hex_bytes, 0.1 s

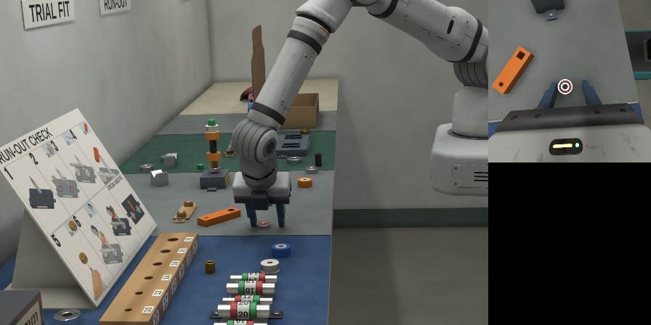R 23 496 1537, 9 87 49, 98 1 -19, 48. Camera 514, -1 23 97, 100 5 0

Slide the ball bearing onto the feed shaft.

8077E980E800800800906
